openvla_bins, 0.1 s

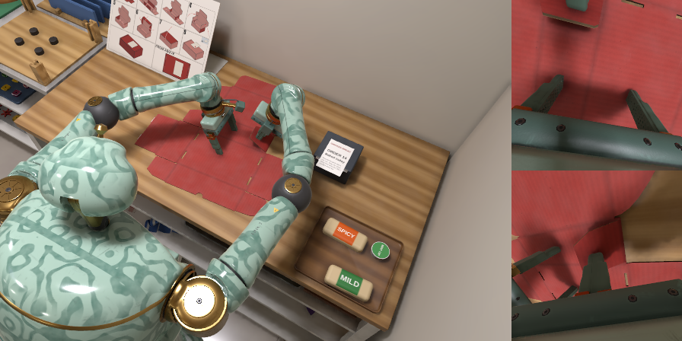R 15 -111 1226, -35 40 85, 84 53 10, 0. L -93 -101 1244, 24 64 73, -41 75 -52, 96. Base. Camera 1821, 5 -55 -83

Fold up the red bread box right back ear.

123 128 132 128 128 128 0 128 128 128 128 128 128 223 128 128 128
